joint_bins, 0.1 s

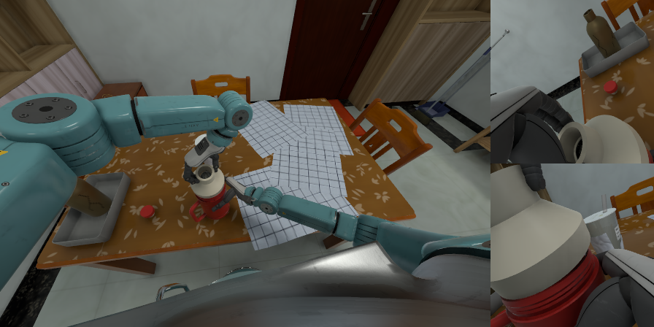R joints 21 25 -57 90 -141 8 -117, 420 39 123, -3 91 -41, 100 4 1, 96, tips 14 -8 123, 21 110 120, 4 110 124. L joints 93 -4 -103 73 -86 115 4, 422 40 266, 1 0 -100, 29 -96 0, 46, tips 13 -15 124, 18 -77 125, 3 -76 125. Torso joints 390. Base. Head -13 52. Camera 115 -17 679, 60 -14 -79, -22 -97 0

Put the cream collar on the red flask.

128 128 128 128 128 128 128 234 128 128 128 128 128 128 128 128 128 127 128 127 127 127 127 128 84 128 128 128 128 128 128 128 128 128 128 128 128 128 128 128
